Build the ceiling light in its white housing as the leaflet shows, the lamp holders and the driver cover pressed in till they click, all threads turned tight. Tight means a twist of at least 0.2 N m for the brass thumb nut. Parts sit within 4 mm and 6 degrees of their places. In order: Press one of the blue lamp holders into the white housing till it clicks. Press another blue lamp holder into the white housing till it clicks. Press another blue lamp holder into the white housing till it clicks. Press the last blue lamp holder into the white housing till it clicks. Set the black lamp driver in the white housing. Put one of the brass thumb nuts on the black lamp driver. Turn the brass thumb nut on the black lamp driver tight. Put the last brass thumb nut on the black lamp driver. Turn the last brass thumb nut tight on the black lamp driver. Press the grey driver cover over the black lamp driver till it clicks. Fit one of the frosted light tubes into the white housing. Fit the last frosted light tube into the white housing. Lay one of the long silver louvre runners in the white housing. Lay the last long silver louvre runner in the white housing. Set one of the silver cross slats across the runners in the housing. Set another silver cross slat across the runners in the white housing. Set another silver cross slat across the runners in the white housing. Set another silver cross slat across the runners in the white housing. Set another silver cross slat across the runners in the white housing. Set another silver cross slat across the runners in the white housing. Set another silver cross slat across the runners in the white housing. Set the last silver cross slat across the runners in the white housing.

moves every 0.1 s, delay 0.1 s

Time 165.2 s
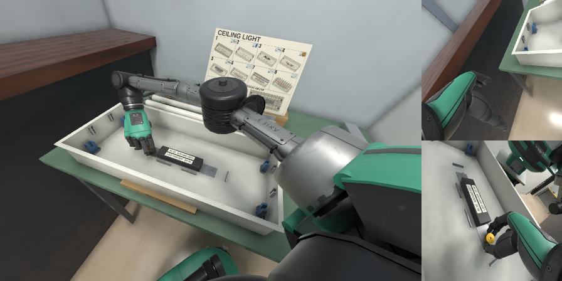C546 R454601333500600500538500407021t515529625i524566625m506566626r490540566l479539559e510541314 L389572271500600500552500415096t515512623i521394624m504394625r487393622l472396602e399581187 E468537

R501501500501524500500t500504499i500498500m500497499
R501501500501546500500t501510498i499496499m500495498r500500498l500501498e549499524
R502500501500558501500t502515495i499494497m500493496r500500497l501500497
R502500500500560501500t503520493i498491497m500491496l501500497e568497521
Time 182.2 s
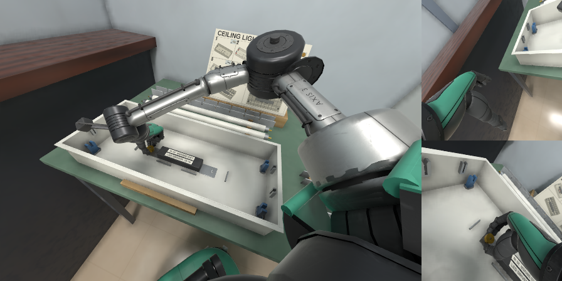C546 R453601333500600500500500600022t515528624i524565625m506565625r490541566l478539559e532523323 L389572271500600500552500415096t515512623i521394624m504394625r487393622l472396602e399581187 E468537

Rt500499500i500496500m500496500r500500501l501500501
R500500500500502500500m500499500
R500500500500508500500t501513496i499495498m500495498r499500500l500500499
R500500499500516500500t503531488i498488495m499488494r500500497l500500497
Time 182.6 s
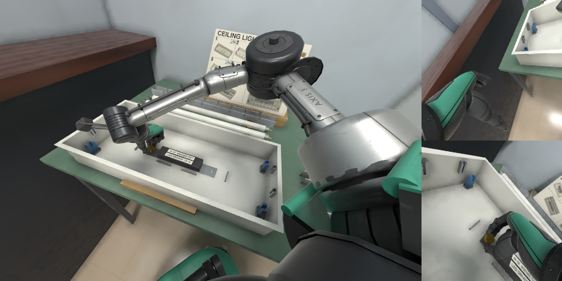C546 R453601333500600500505500600019t515529624i524562625m506564625r490541566l479539560e531523323 L389572271500600500552500415096t515512623i521394624m504394625r487393622l472396602e399581187 E468537

R500500499500520499500t505542479i497482492m499482491r500500497e482501495
R500499500500520499500t505539480r500500497l501500497
R500499500500520500500t506539480i497481492m499479490r500500497
R501499500500519500500l501501498
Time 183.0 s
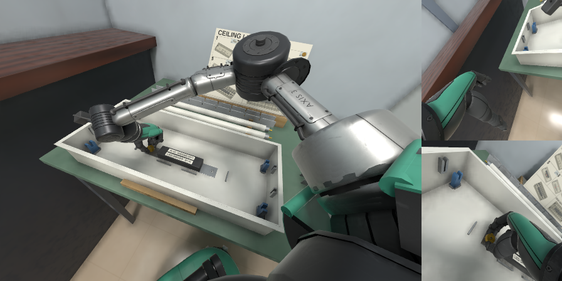C546 R453601333500600500533500594015t514533623i523561624m506564625r490540562l479539556e524524321 L389572271500600500552500415096t515512623i521394624m504394625r487393622l472396602e399581187 E468537

R501499500500513500500r500500497l500500498
Ri497482493l500500498
Rt508538481i497483493m499480490r500500497l500500498
Rt508537482l500501498
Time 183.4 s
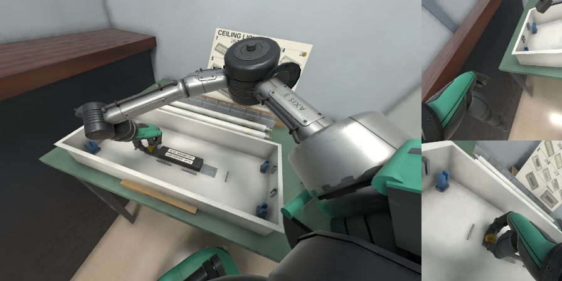C546 R453601333500600500543500590015t513533623i523561624m505564625r490540559l479539553e522526320 L389572271500600500552500415096t515512623i521394624m504394625r487393622l472396602e399581187 E468537

R502499499500501500500t508535483i498484494m500481491r500501498
R502499499500508500500l500501499
R502499499500516500500r499501499l500501499
R501499499500519500500t506534484i497485494m500482492r499501499
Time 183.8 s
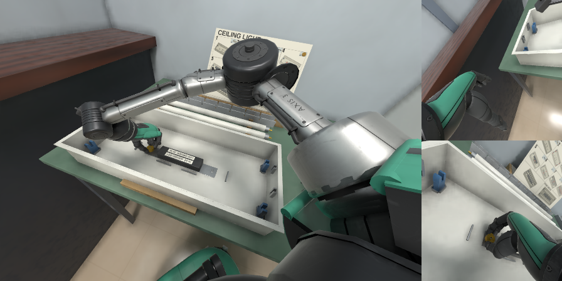C546 R453601333500600500553500585015t515532624i524561625m506564625r490541557l479541552e520527319 L389572271500600500552500415096t515512623i521394624m504394625r487393622l472396602e399581187 E468537

R501499499500520500500
R501499499500521499500t506532485i497486494r500501499l500501500
R502499499500521499500m499482492r500501499e487505494
R502499499500521500500t507531486i497487495
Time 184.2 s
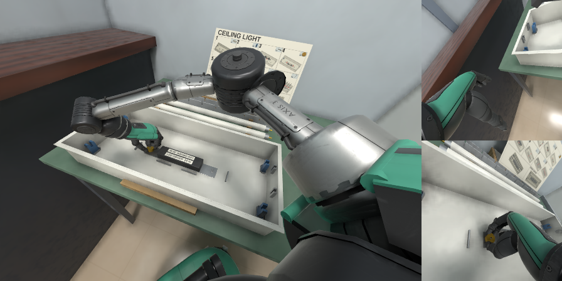C546 R453601333500600500575500566015t513532623i524560624m506565625r490542556l478542551e515530317 L389572271500600500552500415096t515512623i521394624m504394625r487393622l472396602e399580187 E468537

R502499499500519500500t508531486
R502499499500512500500m501484492
R501499499500505500500
Rt510530487
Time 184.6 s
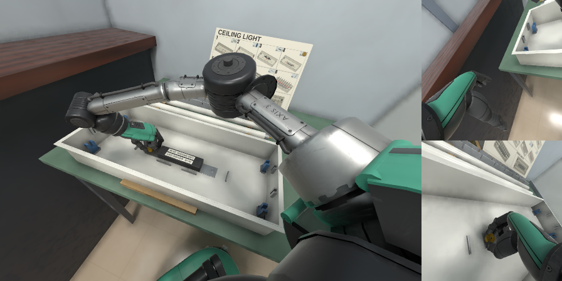C546 R453601333500600500586500551015t512533623i525561624m506564625r490543556l478542551e512531315 L389572271500600500552500415096t515512623i521394624m504394625r487393622l472396602e399580187 E468537

hold
Rt508523492i497490497m499487495
Rt503508498i499496499m499496499
R501498499t500499500i500501500m500501500
hold
Rt500499500i500502500m501502500
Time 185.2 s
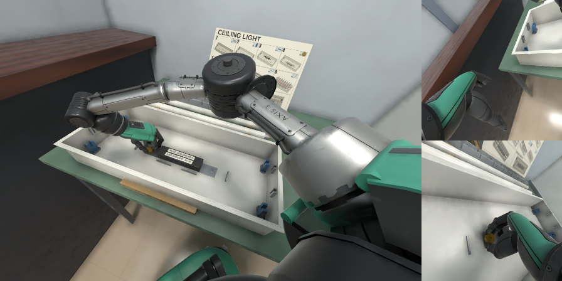C546 R453601333500600500586500551019t512530624i526563625m507566625r490543556l478542551e512531315 L389572271500600500552500415096t515512623i521394624m504394625r487393622l472396602e399580187 E468537

Rt500499500i500502500m500502500
Rt501494500i499505500m500506500r500499501l500499501
Rt502492500i499507500r500497503l500500503
Rt502495500i498506500m500502500r500498506l500499504
Rt502498500i499502500l501497504
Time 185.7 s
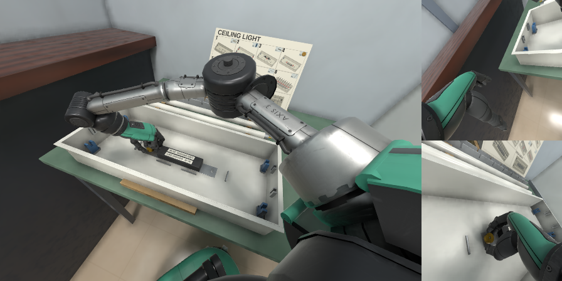C546 R453600333500600500586500551032t513524624i525570625m507571625r490540558l478541553e512531316 L389572271500600500552500415096t515512623i521394624m504394625r487393622l472396602e399580187 E468537

R500500500500497500500r500500503l501498504
R501499501500481500500t501500501r500500502l501499504
R501499501500464500500r500500502e520485509
R501499500500455500500r500500502
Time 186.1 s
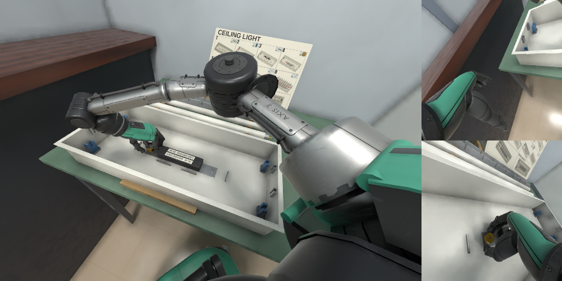C546 R453600333500600500576500565032t514523624i524570625m507570625r490540563l479539558e516529318 L389572271500600500552500415096t515512623i521394624m504394625r487393622l472396602e399580187 E468537

R501499500500453500500r500500502l500500501
R500500500499452500500r500500502e535484511
R500500500499456501500
R500500499500472501500
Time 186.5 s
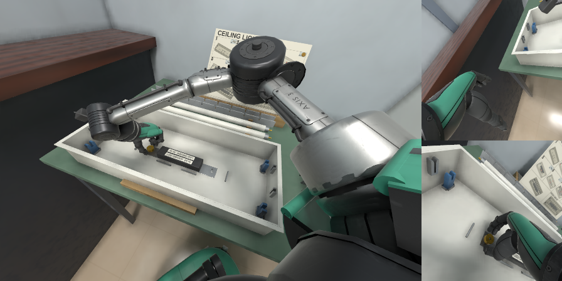C546 R453601333501600500517500598032t515523625i524570625m507570625r490540565l478539559e529523322 L389572271500600500552500415096t515512623i521394624m504394625r487393622l472396602e399581187 E468537

R500499499
hold
R500499500500500500500
hold
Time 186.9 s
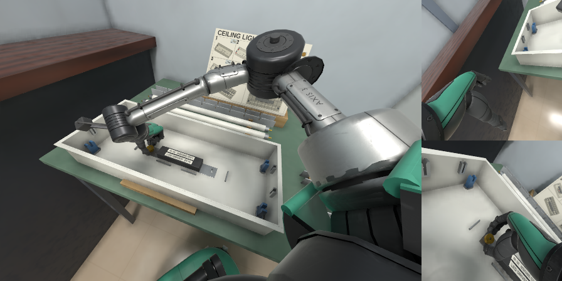C546 R453600333500600500501500600032t515523625i524570625m507570625r490540566l478539560e532522323 L389572271500600500552500415096t515512623i521394624m504394625r487393622l472396602e399581187 E468537

hold
hold
R501501500t500506500i500495500m500494500
Ri500490500m500489500
R501501499t500506500i500490500m500495500
